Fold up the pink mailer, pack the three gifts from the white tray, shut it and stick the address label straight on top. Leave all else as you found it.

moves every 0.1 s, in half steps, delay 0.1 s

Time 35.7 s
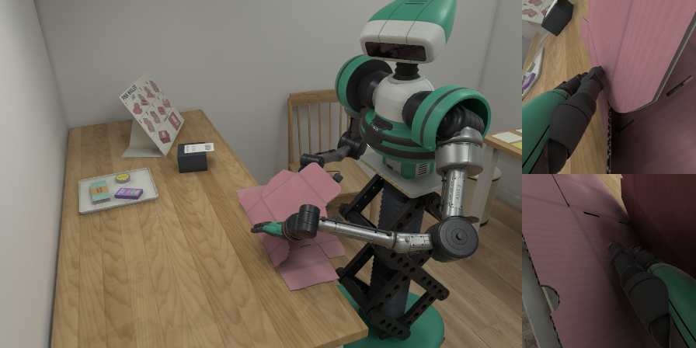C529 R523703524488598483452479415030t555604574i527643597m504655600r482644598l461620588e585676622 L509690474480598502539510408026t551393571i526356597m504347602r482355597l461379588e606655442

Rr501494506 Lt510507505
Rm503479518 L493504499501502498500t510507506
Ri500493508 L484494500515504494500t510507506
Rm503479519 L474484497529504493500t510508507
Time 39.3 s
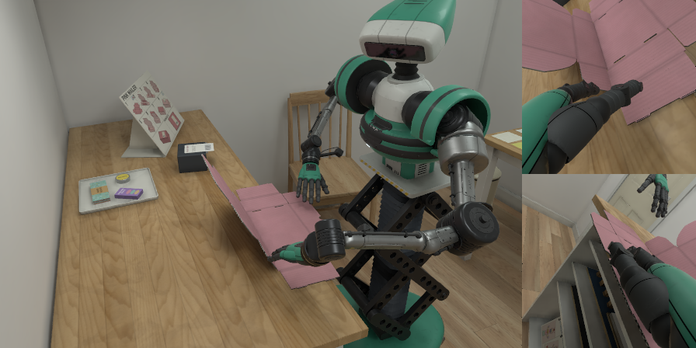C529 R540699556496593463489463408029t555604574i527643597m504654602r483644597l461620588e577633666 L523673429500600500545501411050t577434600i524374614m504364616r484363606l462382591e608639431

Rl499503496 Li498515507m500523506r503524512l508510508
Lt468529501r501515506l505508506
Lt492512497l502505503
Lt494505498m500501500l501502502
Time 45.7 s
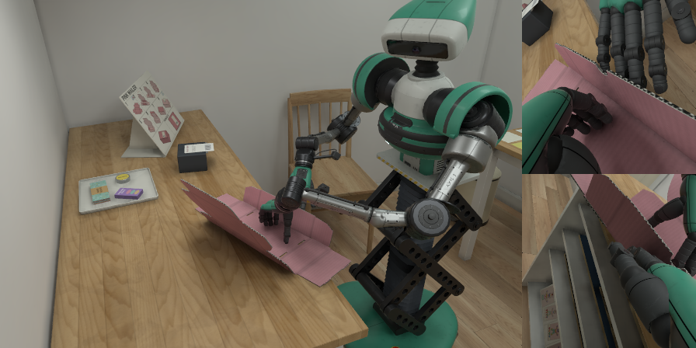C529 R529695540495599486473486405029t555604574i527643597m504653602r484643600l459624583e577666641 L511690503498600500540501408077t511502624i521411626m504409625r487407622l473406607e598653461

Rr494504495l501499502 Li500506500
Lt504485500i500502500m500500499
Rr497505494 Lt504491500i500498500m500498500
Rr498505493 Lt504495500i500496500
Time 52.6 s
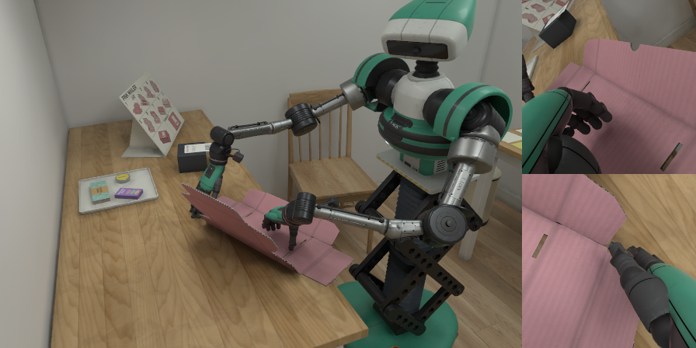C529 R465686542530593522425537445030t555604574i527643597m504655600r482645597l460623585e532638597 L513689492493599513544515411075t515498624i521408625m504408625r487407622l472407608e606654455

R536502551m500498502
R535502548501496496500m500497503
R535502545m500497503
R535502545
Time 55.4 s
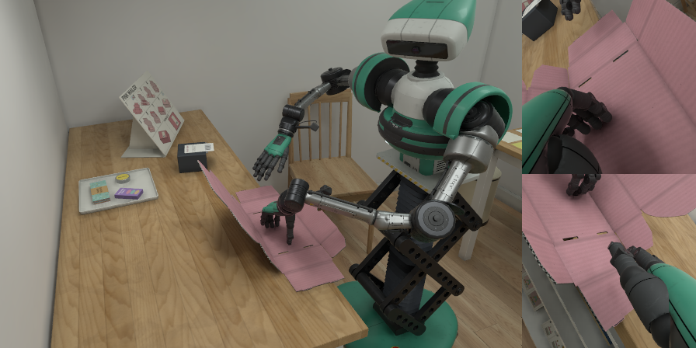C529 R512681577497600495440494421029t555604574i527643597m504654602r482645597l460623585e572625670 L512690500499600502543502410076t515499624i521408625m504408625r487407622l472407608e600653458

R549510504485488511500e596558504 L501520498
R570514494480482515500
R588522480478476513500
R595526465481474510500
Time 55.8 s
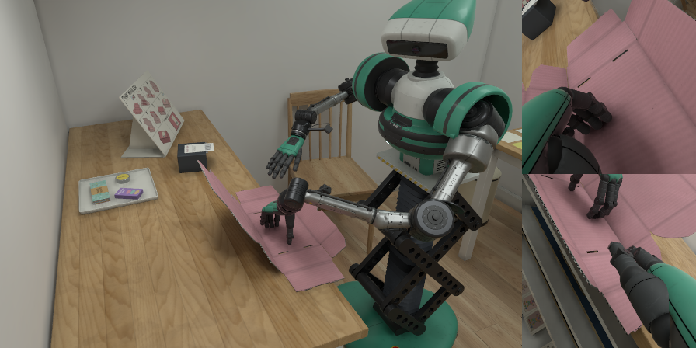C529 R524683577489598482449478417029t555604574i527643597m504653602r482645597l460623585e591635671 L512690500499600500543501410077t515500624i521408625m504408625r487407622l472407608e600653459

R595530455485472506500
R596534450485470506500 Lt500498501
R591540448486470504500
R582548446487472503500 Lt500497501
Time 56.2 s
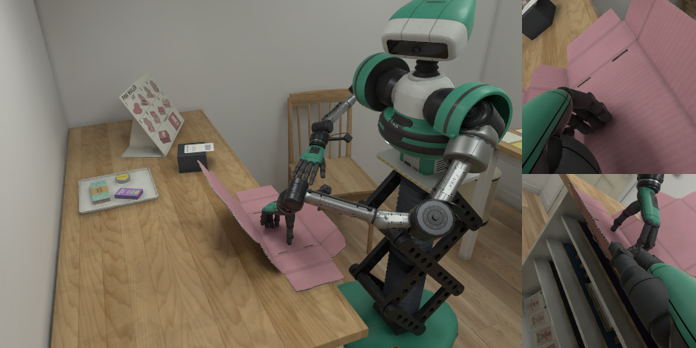C529 R543689568488594469468467411029t555604574i527643597m504653602r482645597l460623585e602635671 L512690500499600500543501410077t515500624i521408625m504408625r487407622l472407608e600653459

R564562442492476501500
R544578438497478500500e465562470
R516566440498482499500e474578457
R488536446500488497500e475570458
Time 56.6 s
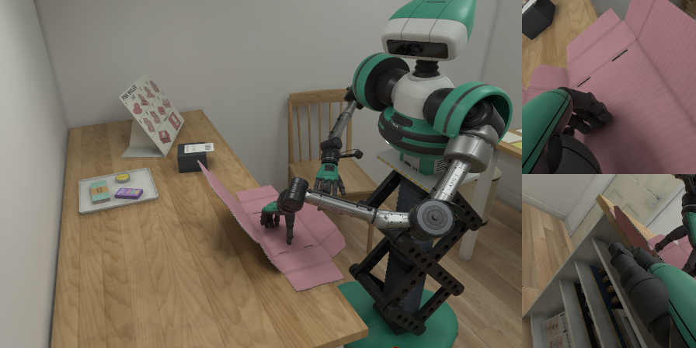C529 R556702556492593463483463409029t555604574i527643597m504653602r482645597l460623585e597640669 L512690500499600500543500410077t515500625i521408625m504408625r487407622l472407608e600653459

R470508451501492498500
R462496455500494500500 Lt500497500
R464482465
R470466480 Lt499496500
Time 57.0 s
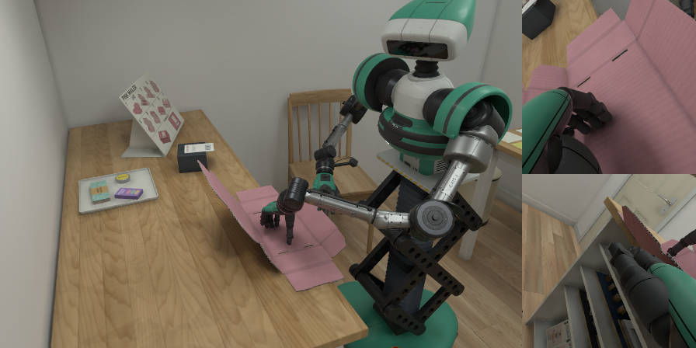C529 R551704546495593463488462408029t555604574i527643597m504653602r482645597l460623585e592653661 L512690500499600500543500410077t515500624i521408625m504408625r487407622l472407608e600653459

R469454487501500498500
R462454486503500500500l500499500
R456458484508500499500l499500500
R450464484514502499500l498502498
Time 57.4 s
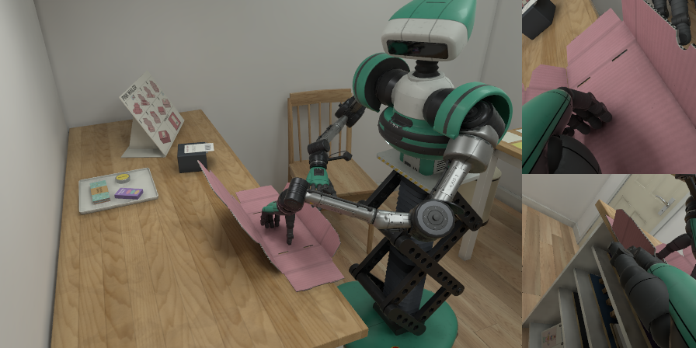C529 R544696544496593464488464407029t555604574i527643597m504653602r482645597l462619589e587655658 L512690500499600500543501410077t515499624i521408625m504407625r487407622l472407608e600653459

R459472487514504499500l497503496 Lt500496501
R477486494
Rl497503495
Rl496505494 Lt503496501m501500501
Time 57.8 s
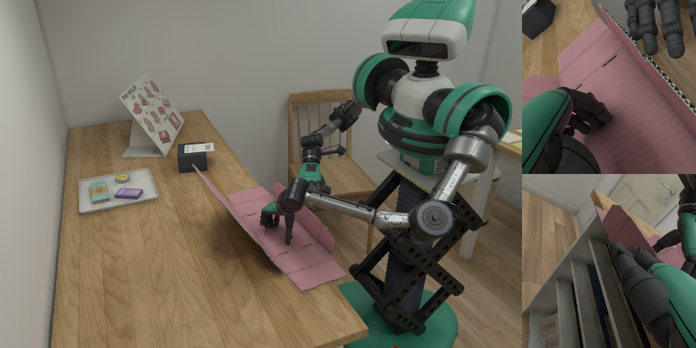C529 R539691542496596471487471405029t555604574i527643597m504653602r482645597l462619590e581658653 L512690500499600500543501410076t513499624i521408625m504408625r487407622l472407608e600653459

Rl496505493 Lt504497501
R496502492499498502500l496505493
R503506469494488500500l496504493 L503522500501500498500t505497500
R509510445492482501500l496504493 L503524500498500496500
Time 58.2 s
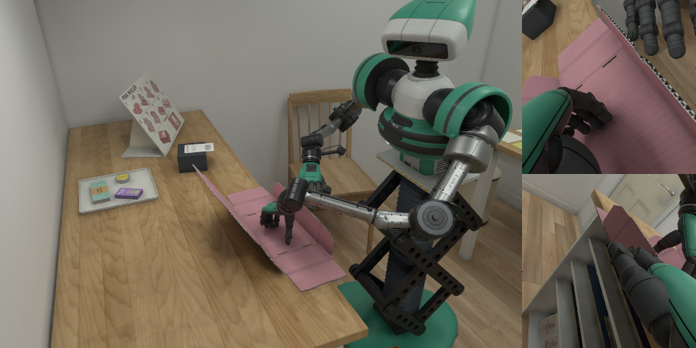C529 R539692541496595471488470405029t555604574i527643597m504653602r482645597l461621588e580658653 L512690500498600500543501410076t513499625i521408625m504408626r487407622l472407608e600653459

R518508432493486499500l497504493
R517500433500494500500l497504493 Lt505496501
R499492452508502499500l497503493 Lt505496501m500499501
R477490468517506499500l500503493
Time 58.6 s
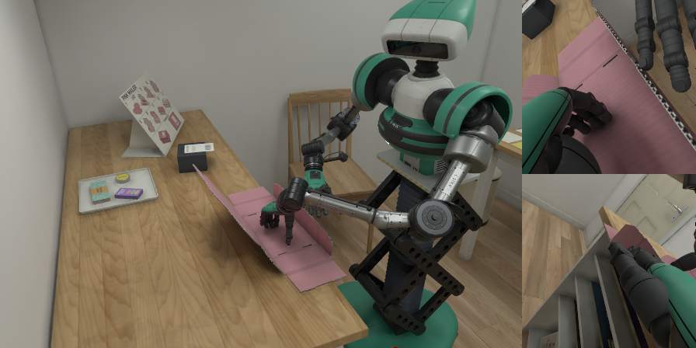C529 R542692529497595467495467406029t555604574i527643597m504653602r482645597l456623585e577664644 L512690500499600499543500410076t514500624i521408625m505411625r487407622l472407608e600653459

R465490473521508497500l500504492
R465494476523510498500l500505490 Lt506494501m499495501
R476496485l500502496 Lt506494501m499494502
R488500495l501500500 Lt506494501i500500501
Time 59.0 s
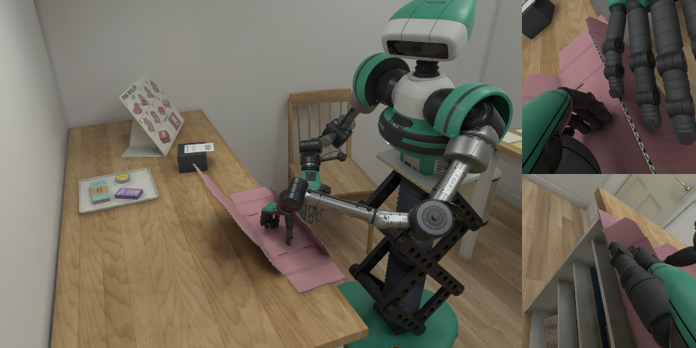C529 R536690525497598479489479403029t555604574i527643597m504653602r484645597l457628576e571668634 L512690500499600499543500410076t514500624i521407625m505410625r487407622l472407608e600653459

Rl503494510 Lm498494502
Rl502496508 L502524501500498497500t506494501
Rr497500500l501497506 Li500501500m498493502
R496506499503502497500l501497505 Lm498492501
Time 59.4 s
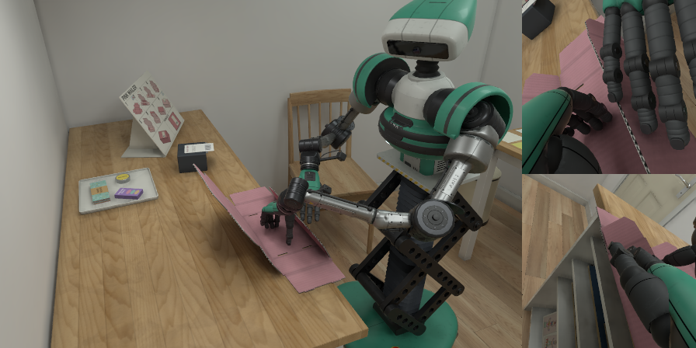C529 R536690525496598480489479403029t555604574i527643597m504653602r484645598l460625581e570668632 L512690500499600500543500410075t514499624i521407626m505410625r487407622l472407608e600653459

R494510492505506497500r497500500 Lt507494500
R491518482511512496500l501497504 Lm498491501
R487524478511512496500
R480528480508508496500r498499500l500498502 Lm498490501
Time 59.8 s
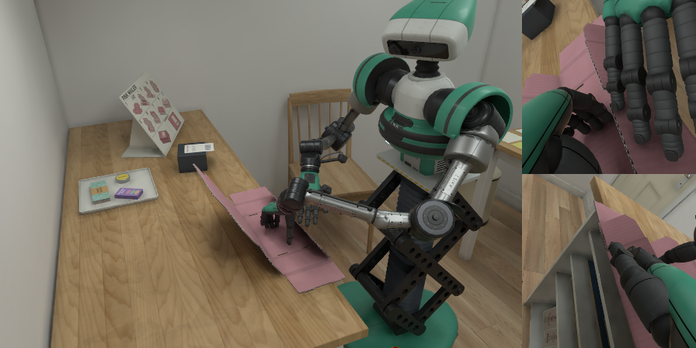C529 R535691522496599483484483403029t555604574i527643597m504653602r482646596l461623586e570669630 L512690500499600500543500410074t516498624i521408626m504410625r487407622l472407608e600653459

R481524489505504497500r498499501l499500500 Lt505495501
R485518496r497498503l499501499 Li500500499m498490501
Rr495498503
Rr494497503l498501499 Lm499490501
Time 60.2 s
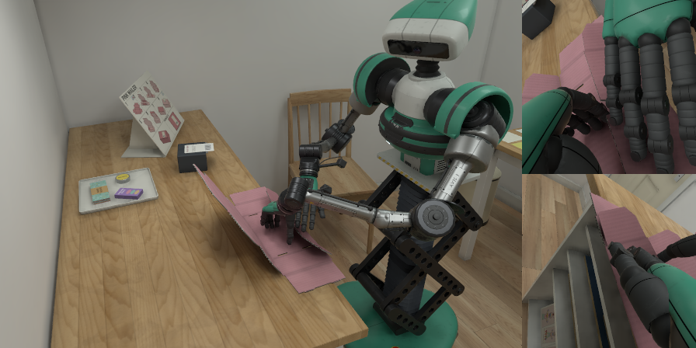C529 R533694521496599484482483403029t555604574i527643597m504653602r485648594l461623585e570670627 L512690500498600499543500410074t516498624i521408625m503409625r487407622l472407608e600653459

Rr493497503 Lm499489501
Rr493496504 Li500500501
R503504505504500495500r492496504 Lt504496501
R521490515498494496500r491497502 Lm500489501
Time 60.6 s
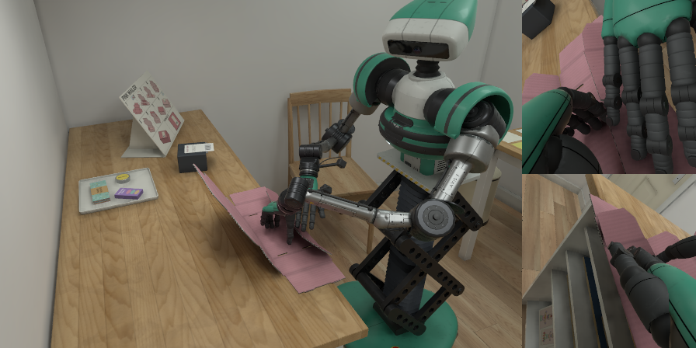C529 R533693521495598483482482403029t555604574i527643597m504653602r485646597l460624584e570670627 L512690500498600499543500410074t516498625i521407625m503409625r487407622l472407608e600653459

R538490527490488497500r492497502l500500499e528492544 Lm500489501
R548502530477482499500r496499499 L502524501
R554522529474484499500r498500498 Lt502497500
R555534525477492499500r501503496l500500499 Lt501497500
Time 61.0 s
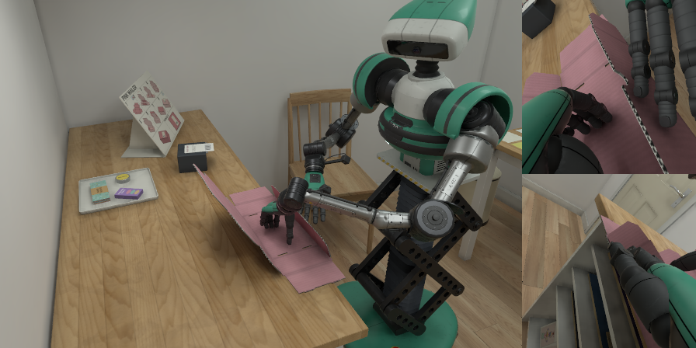C529 R541692525496596471491471405029t555604574i527643597m504653602r477640602l460622586e575668636 L512690499499600499543500410075t517497625i521408626m504406626r487407622l472407608e600653459

R538532542486500498500r504504496 Lt501498500m499492501
R514520574497506497500r505504496l500502497 Lm499492500
R487508599504506498500r503504496 Lt500498500
R474504606507504498500r501503496e497412584 Lm499493500
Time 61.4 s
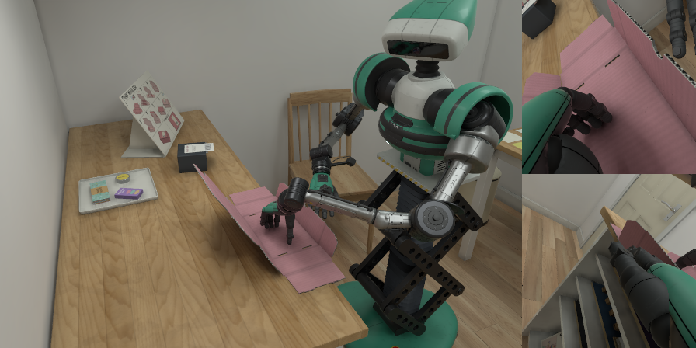C529 R547697536496593464491464407029t555604574i527643597m504653602r482643600l461621588e584662650 L512690500499600500543500410076t517498625i521408626m504406625r487407622l472407608e600653459

R464502605507504498500e489402575
R458502603505504497500e484394565 Lt500498500m500494501
R454502602504504498500e483392554
R452502601504504498500e503416539
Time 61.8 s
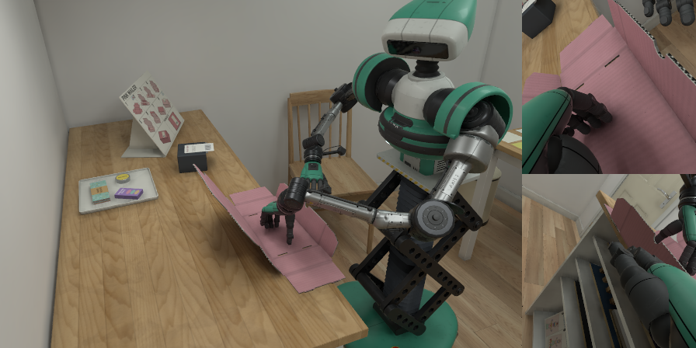C529 R541697557496594467488467406029t555604574i527643597m504653602r482645597l461621587e582642666 L512690500499600500544500410076t516498624i521408626m503406625r487407622l472407608e600653459

R452502598504504498500 Lt499498500m500495501
R452502598503504500500r501499501 Li500499499
R463502576
R481502541 Lm501496501
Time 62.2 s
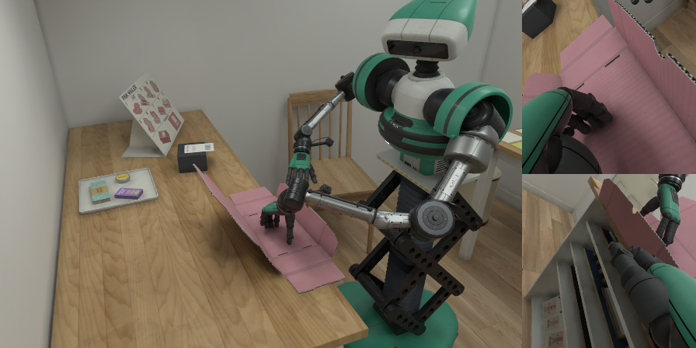C529 R532697577494595469485468406029t555604574i526643597m504653602r482645598l461622587e588632672 L512690500499600500544500410076t516499624i521408625m504406625r487407622l472407608e600653459

Lt498498501
Li500500501
Lm501496501
hold
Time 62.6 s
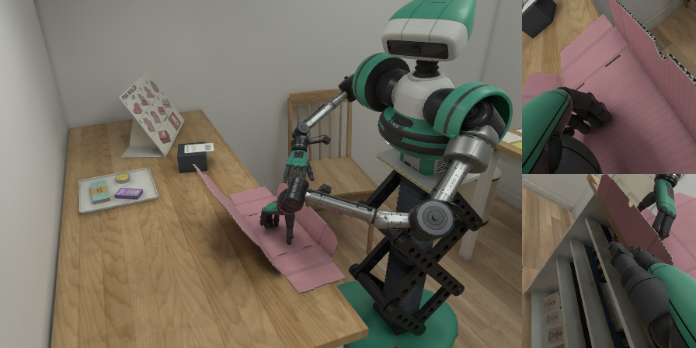C529 R531697580495595469485469406029t555604574i527643597m504653602r483644598l461622587e591633672 L512690500499600500544500410077t516499625i521407625m504406625r487407622l472407608e600653459

L498502499500500500500m501497501
Lt497498500
L497502500t498499500
Lt500501500m499501500
hold
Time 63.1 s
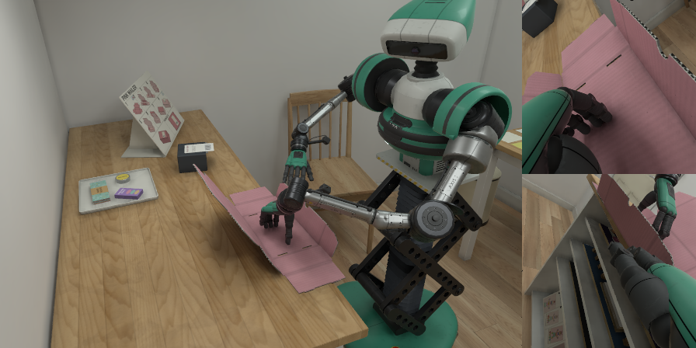C529 R530698580495595469485469406029t555604574i527643597m504653602r483644598l461622587e591633672 L511690500499600500544500410076t514497625i521407626m505405626r487407622l472407608e600653459

L500504500m499502500
L500512500498500499500t501501500
R497500497 L500524500t501501499
R476502491501498498500 L501526498m499502500
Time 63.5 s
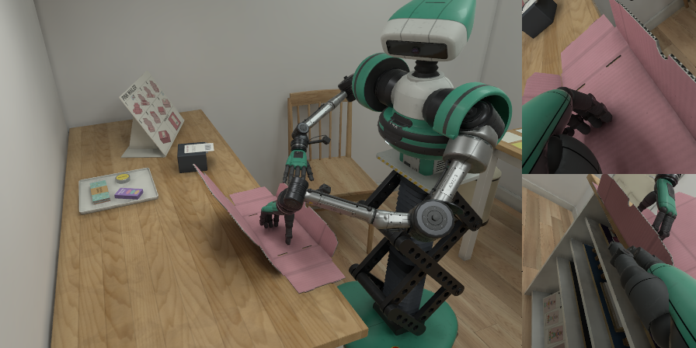C529 R530697580495595469485469406029t555604574i527643597m504653602r483644598l461622587e591633672 L511690500499600500544500410077t514499625i521407626m504406625r487407622l472407608e600653459

R452502483501496498500 Lt502500499
R434502479500494500500l499502497 Lt502499500
R433500477500494500500 Lm500502501
R434500479500490500500 Lt502498501
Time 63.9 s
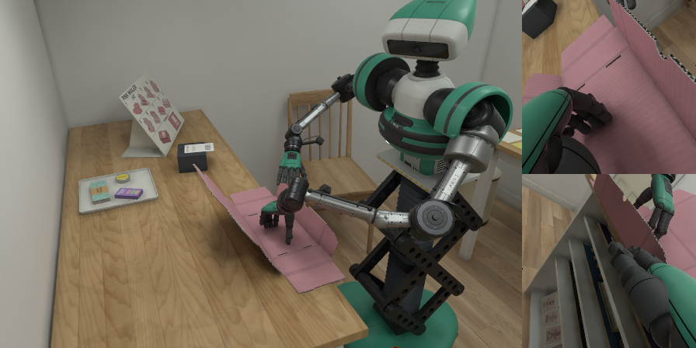C529 R523698578496595469487469406029t555604574i527643597m504653602r483644598l461622587e582633670 L511690500498600500544501410078t514500624i521407626m504406625r487407622l472407608e600653459

R434498476500484500500r499501499 Lt502498501m499502501
R435498472500480500500r498501499 Li501501499
R436496467502478501500 Lt503498501m499502501
R437492463504476501500 Lt503497501m499502501
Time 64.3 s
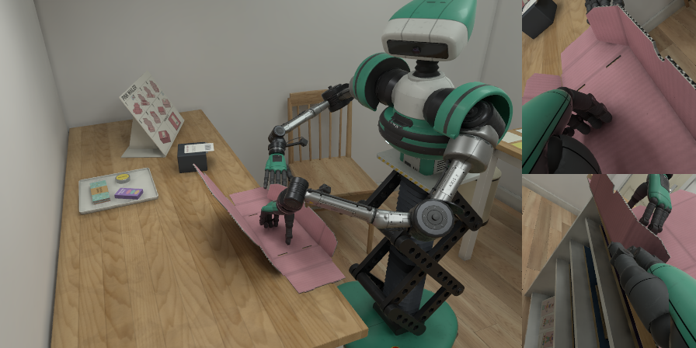C529 R511697573499595469497469405029t555604574i527643597m505653602r483645598l460622587e571642662 L511690500498600499544500410078t514500624i521408625m504407625r487407622l472407608e600653459

R440490460510474501500 Lm499502501
R446488455516472503500m498501499 Lt503496501
R456488453520472504500
R467488446522472505500
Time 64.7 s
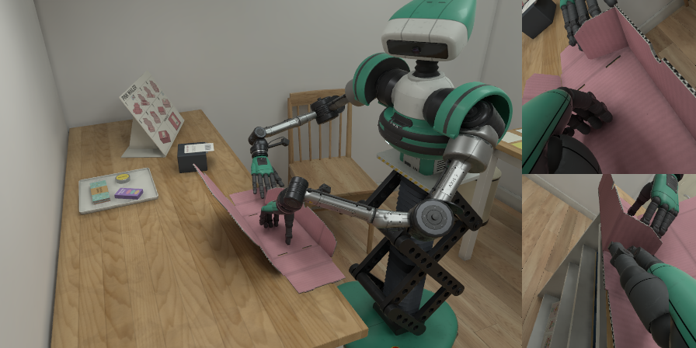C529 R500696565504597475516475404029t555604574i527643597m505653602r482645597l460622587e558650648 L511690500498600499544500410077t514500624i522408625m504407625r487407622l472407608e600653459

R476490441523474506500 Lt504495500
R490492434526480509500
R500494435526486509500 Lm499503501
R503498456518492507500 Li499499501
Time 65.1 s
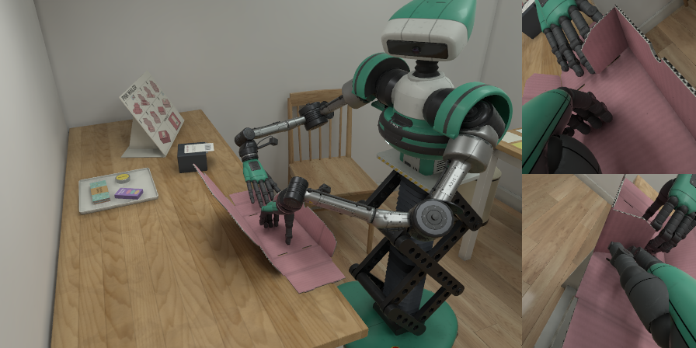C529 R495694555503600492533491406029t555604574i526643597m504654602r482645597l460622587e546649633 L511690500498600499544500410077t515500624i522408625m504407625r487407622l472407608e600653459

R501500480m501500500 L501524496t504494501
R498502496502500501500i501501499 Lm499504502
hold
hold
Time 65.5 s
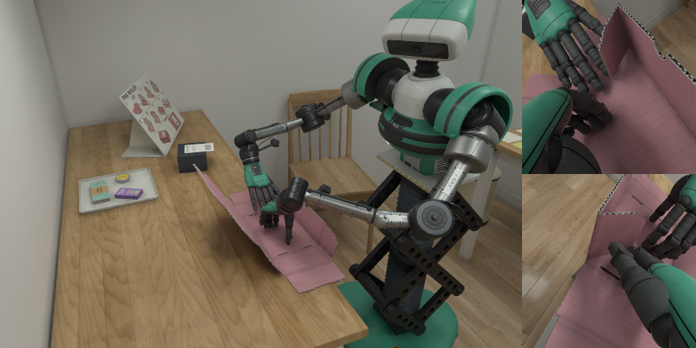C529 R496693549500600500537500407030t555604574i526643597m504654602r482645597l460622587e543649628 L511690500498600499543500410077t515500624i521408626m504406625r487407622l472407608e599653459

hold
Lt504493501m498504501
hold
R496502499
Lt504492501
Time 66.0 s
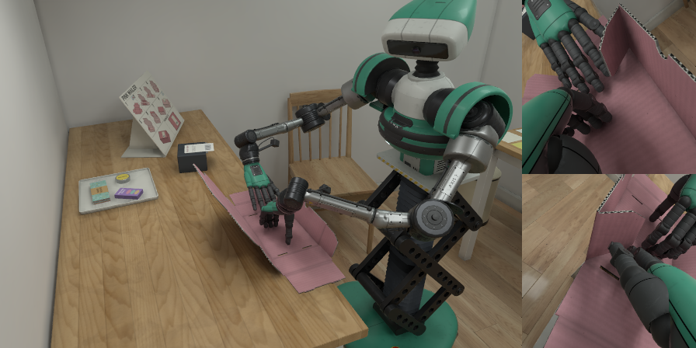C529 R496693549500600500537500407030t555604574i527644597m505654602r482645597l460622587e543649628 L511690500498600500543501410078t515500624i521407626m504407625r487407622l472407608e600653459

hold
R497502497
Lm498505501
Rl500501498 Lt504491501
R491502516497502497500l500502497
R478500554488508495500l500502498e513492540
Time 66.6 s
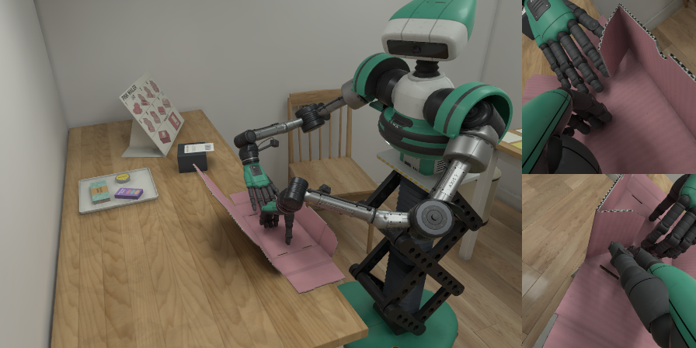C529 R496693549500600500537500407030t555604574i527644596m505654602r482645597l460622587e543649628 L511690500498600500543501410078t515500624i521407626m504407625r487407622l472407608e599653459

R465502588482514493500i500499500e524488559 Lt504491501
R459502602478520492500 Lt504491501
R453506594477522494500l499502498
R443508580478526495500i500501500
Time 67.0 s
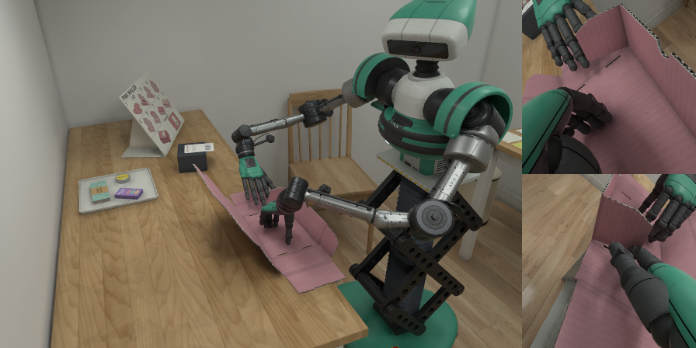C529 R491693563503599489528488405029t555604574i527643597m505654602r482645597l460624585e547647637 L511690500498600499543500410077t515500624i521407626m504407625r487407622l472407608e600653459

R428514552480526496500i500500501 Lt504490501m499505501
R412518512484524497500i500500501
R403520479488522498500
R403518457493520499500
